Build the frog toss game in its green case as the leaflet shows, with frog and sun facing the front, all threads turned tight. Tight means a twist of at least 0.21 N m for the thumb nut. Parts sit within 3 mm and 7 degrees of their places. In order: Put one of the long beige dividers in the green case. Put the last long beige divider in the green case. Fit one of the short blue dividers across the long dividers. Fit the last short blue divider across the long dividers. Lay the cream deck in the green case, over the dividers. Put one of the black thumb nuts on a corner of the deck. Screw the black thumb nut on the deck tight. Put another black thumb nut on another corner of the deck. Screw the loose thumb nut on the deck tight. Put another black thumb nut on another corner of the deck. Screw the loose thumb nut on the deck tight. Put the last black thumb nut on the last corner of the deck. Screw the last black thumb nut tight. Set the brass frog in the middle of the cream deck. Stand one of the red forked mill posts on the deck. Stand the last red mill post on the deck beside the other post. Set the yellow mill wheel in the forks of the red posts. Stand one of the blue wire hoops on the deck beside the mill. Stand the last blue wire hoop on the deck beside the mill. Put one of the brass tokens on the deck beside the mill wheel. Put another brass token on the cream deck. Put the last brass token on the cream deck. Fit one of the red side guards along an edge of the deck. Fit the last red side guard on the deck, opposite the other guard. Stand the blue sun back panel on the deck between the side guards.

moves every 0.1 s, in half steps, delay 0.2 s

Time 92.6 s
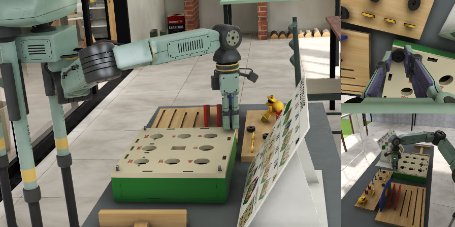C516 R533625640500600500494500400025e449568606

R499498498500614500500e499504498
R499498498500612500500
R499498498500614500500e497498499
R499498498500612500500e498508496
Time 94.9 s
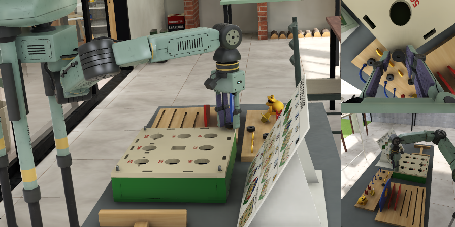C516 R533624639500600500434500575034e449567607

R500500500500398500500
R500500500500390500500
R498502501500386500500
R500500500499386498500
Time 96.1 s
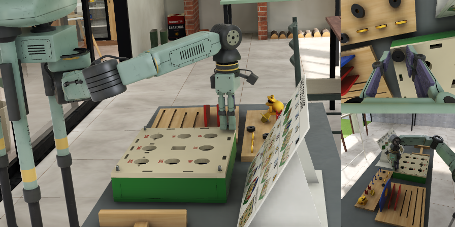C516 R533624639500600500475500403034e451579604

R502500499500386500500e496488502
R500500500500386500500
R500500500500386500500
R500502500500388500500e499504498
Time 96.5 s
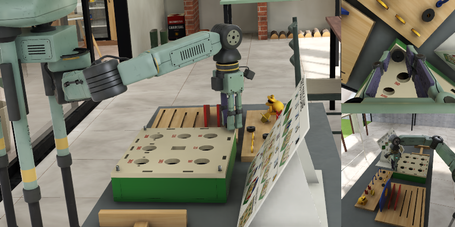C516 R533624640500600500554500416034e452579604

R500500500500386500500e496486502
R498498501500386500500
R500500500500386500500
R500502500500388500500e498496501
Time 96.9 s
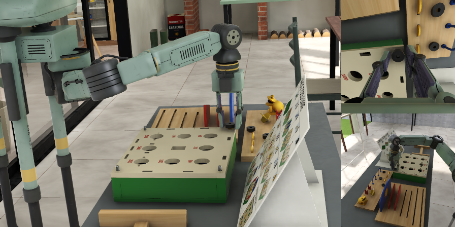C516 R533624640500600500599500483034e452579604

R500500500500386500500e496486502
R499498498500390500500
R500500500500386500500
R500502500500386500500e498494501
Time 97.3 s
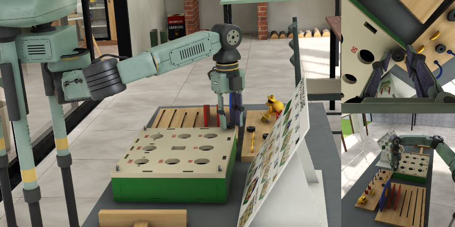C516 R533624640500600500580500560034e451578604

R500500500499384498500
R500498500499386498500
R500500500500412500500
R502500499498454501500
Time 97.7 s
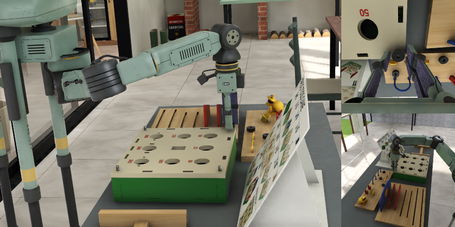C516 R533624640500600500511500599034e451579603

hold
hold
R500500500500500500466
hold
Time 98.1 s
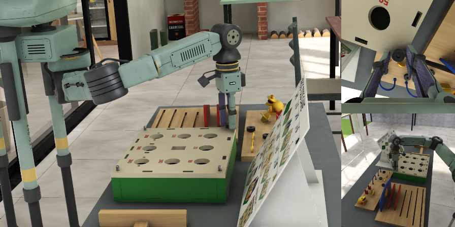C516 R533624640500600500480500598034e452581603

hold
hold
hold
hold
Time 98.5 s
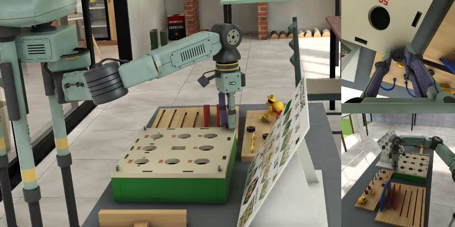C516 R533624640500600500480500598026e452581603

hold
hold
R500500500500526500500
R500500500500568500500
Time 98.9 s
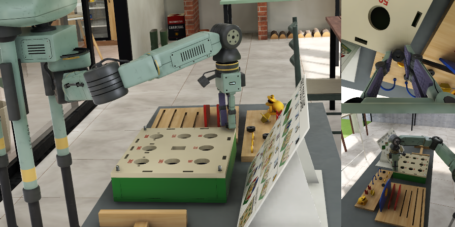C516 R533624640500600500480500598025e452581603

R500500500500600500500e493474503
R500500500500612500500
R500500500502614499500
R500500500502612499500
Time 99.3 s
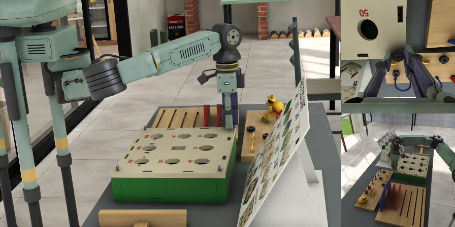C516 R533624640500600500532500595025e452578604

R500500500500614500500
R500500500500612500500
R500500500502614499500
R500500500500614500500
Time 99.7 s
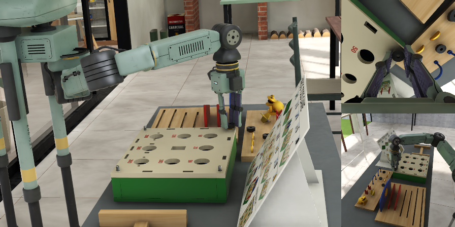C516 R533624640500600500591500542025e450573605

R500500500500612500500e497488503
R500500500500612500500e498496501
R500500500500612500500
R500500500500614500500e500502500
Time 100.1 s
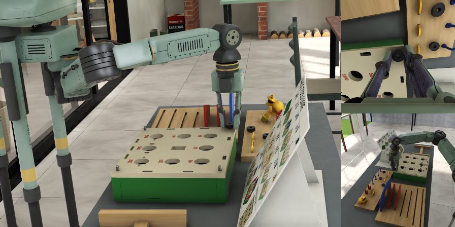C516 R533624640500600500593500462025e449569606

R500500500500612500500
R500500500500612500500e500502500
R500500500500614500500e501506497
R500500500500610500500
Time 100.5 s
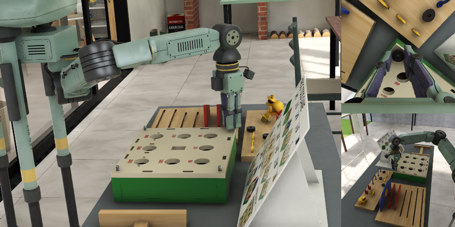C516 R533624640500600500535500407025e449568606

R500500500500612500500e500500500
R500500500500614500500e501508497
R500500500500612500500
R500500500500614500500e500500500
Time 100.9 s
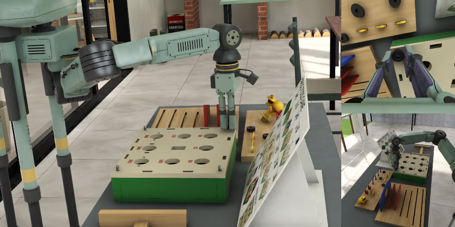C516 R533624640500600500456500410025e449568606

R500500500500612500500e500502500
R500500500500612500500e500500500
R500498500500588500500e503510497
R500498500500544500500
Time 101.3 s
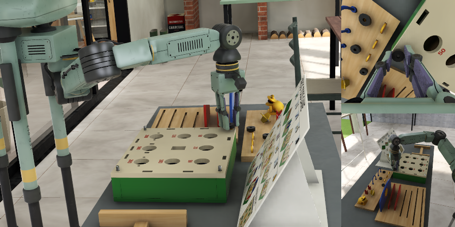C516 R533624640500600500404500471025e449568606

hold
hold
R501498502500522500500
R501498502500540500500
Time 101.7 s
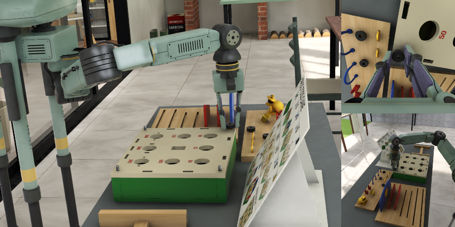C516 R533624639500600500400500499025e449569606

R501498502500532500500
hold
hold
R501498502502504499513
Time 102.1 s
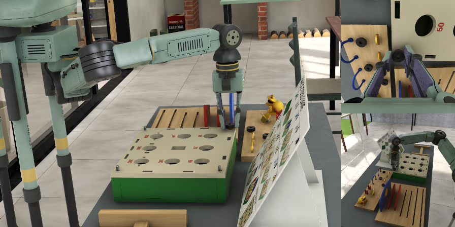C516 R533624639500600499401500517025e449568606

hold
hold
hold
hold
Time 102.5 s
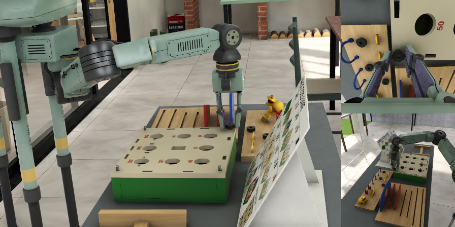C516 R533624640500600500402500518034e449568606

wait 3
R499502498
hold
hold
R500502500
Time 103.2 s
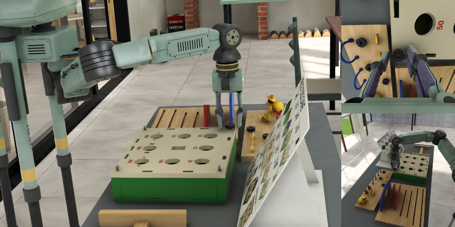C516 R533624640500600500402500519038e449568606

hold
R500498500
R500482500500496500500
R501468502500492500504
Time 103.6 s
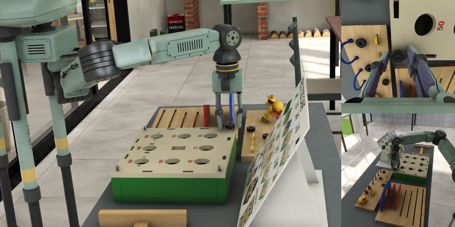C516 R533625639500600500402500519038e449568606

R503468503500480500500
R510476507500468500500
R519484509500462500500
R528490513500462500500
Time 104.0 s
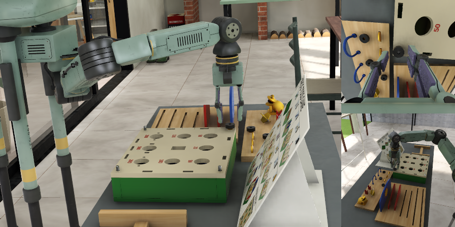C516 R533619640500600500400500508042e449566607

R537496518500462500500
R541502523498462501500
R547506525498460501500
R551510525499462498500
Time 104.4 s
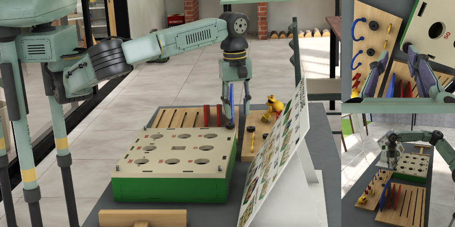C516 R540617643500600500402500481042e455568609

R551512525501464497500
R548514524500462500500
R544516524500460500500
R540520521499462498500
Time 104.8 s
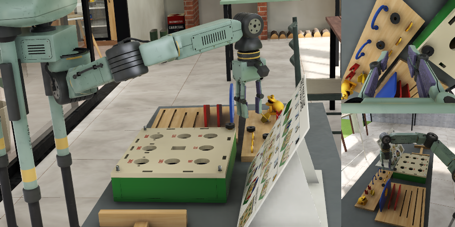C516 R550619648500600500411500454042e466571615

R534522517499462498500
R528522513499462498500
R522526510500462500500
R518528510500462500500
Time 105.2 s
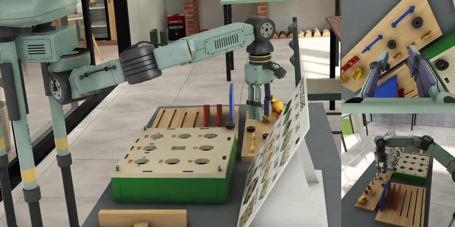C516 R558623652499600500428499431042e474574620

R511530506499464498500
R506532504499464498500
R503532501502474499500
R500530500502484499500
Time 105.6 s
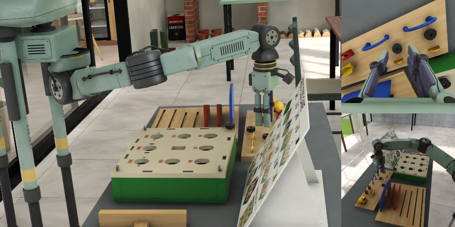C516 R562630654500600499450499414042e478578622

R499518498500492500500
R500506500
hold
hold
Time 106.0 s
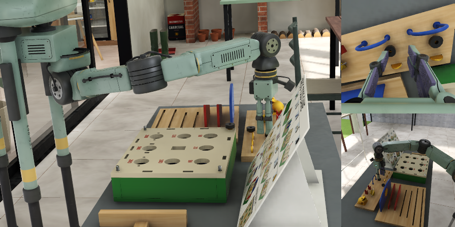C516 R562635654500600500460500408042e478581621

R509490516500502500490
R519486531
R521496537
R517510527
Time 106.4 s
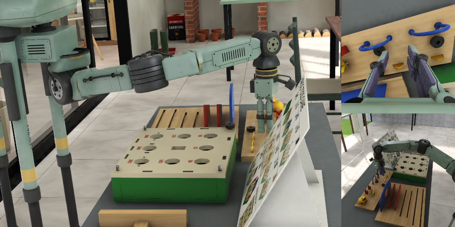C516 R563633656500600500459500409038e479581622

R509512516
R503504507
hold
hold
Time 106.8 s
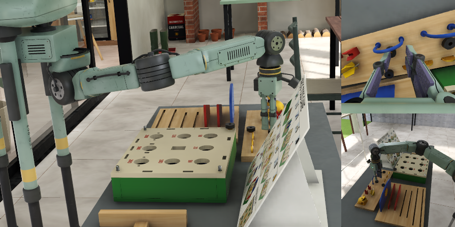C516 R566635661500600500459500409032e483581627

R500488500500508500468
R500476500500516500500
R500464500500524500500
R500458500500532500500
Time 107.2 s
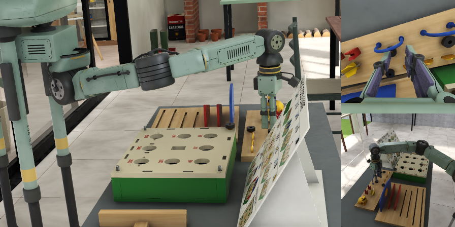C516 R566633661500600500456500410028e483581627

R500450500500536500500
R500448500500536500500
R500454500500536500500e502482510
R501462502500536500500
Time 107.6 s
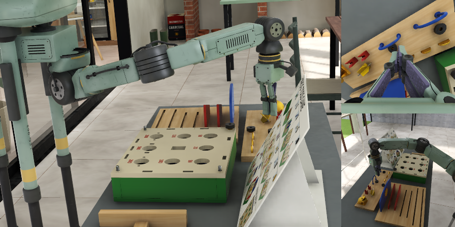C516 R566623661500600500436500423000e483576629

R499472503500536500500
R500480504500536500500
R500490504500536500500
R500498504500536500500
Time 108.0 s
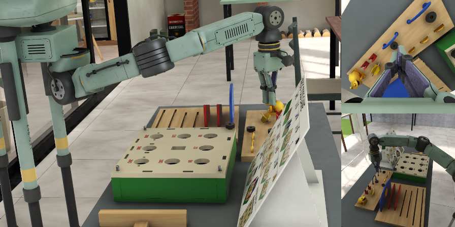C516 R566616662500600500420500440000e483572630

R500508504500538500500
R501518506500536500500
R500532509500536500500
R500544509500536500500
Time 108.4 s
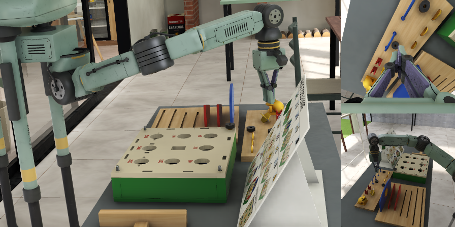C516 R566616663500600500406500467000e483571631

R500552509500536500500
R500552509500536500500
R499546507500536500500
R500538504500534500500
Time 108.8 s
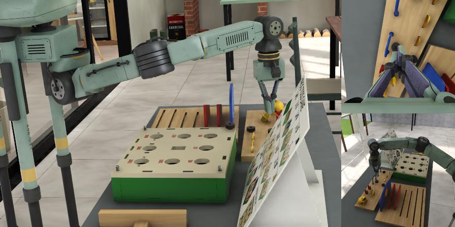C516 R566626665500600500400500493000e483574630

R501530502502526499500
R500524500502516499500
R499514498
hold
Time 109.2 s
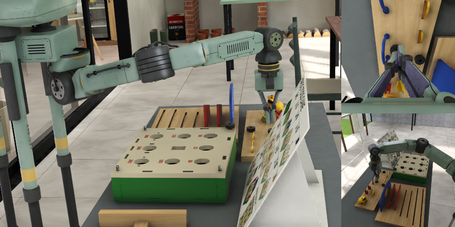C516 R566633666500600500401500513000e483576629

R501500502500500500500
hold
R500502500
R499508498
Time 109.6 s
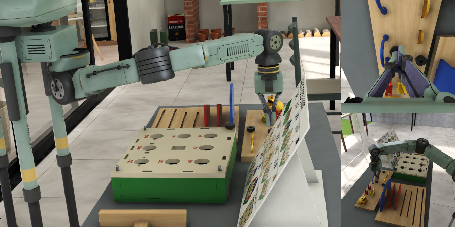C516 R566634666500600500401500516000e483577629

R499516498
R500520500
R499516503
R495510504
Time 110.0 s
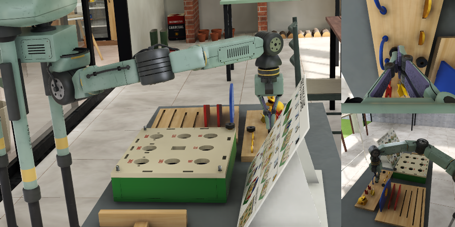C516 R566637665500600500401500516000e483578628

R491504509
R488502512
R489502514
R489500514
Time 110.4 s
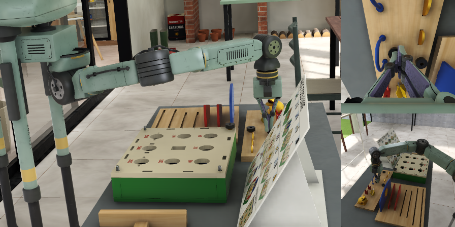C516 R565638667500600500401500516000e483579628

R490498511
R494490507
R498484501
R500488500
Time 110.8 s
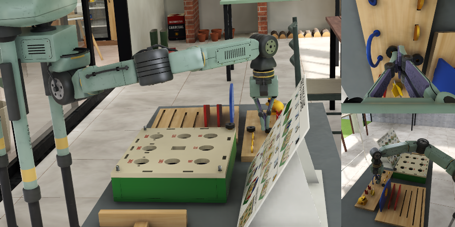C516 R562638669500600500401500516000e482578627

hold
hold
R500492500500494500540
R500482500500484500540
R500472500500474500540
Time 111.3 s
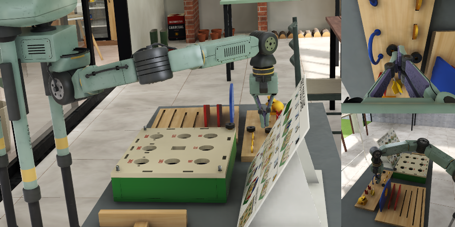C516 R562636669500600500401500516000e482577627

R500468500500468500539
R500462500500464500500
R500460500500464500500
R502464499498462501500
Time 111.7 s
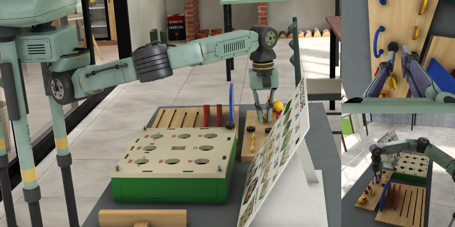C516 R562631669500600500400500500018e482575628

R502470499498462501500
R503476501500464500500
R502482499500464500500
R502488499500464500500
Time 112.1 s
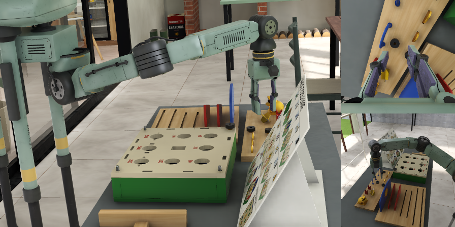C516 R563623669500600500404500472041e482573630

R502494499500464500500
R502502499500464500500
R504510498500464500500
R505520497500462500500
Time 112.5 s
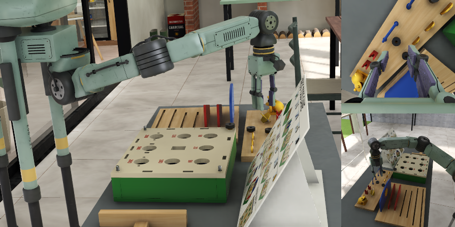C516 R563620669500600500415500448041e483573630

R505528497500464500500
R505534497500464500500
R505534497500464500500
R504532498500464500500
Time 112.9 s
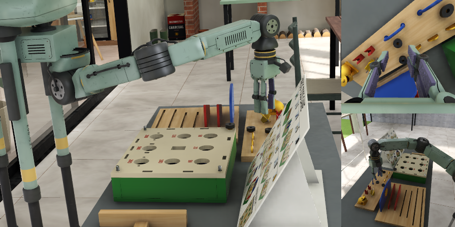C516 R564624668500600500432500427041e483575630

R502532499500466500500
R502528499500474500500
R502524499500484500500
R500514500
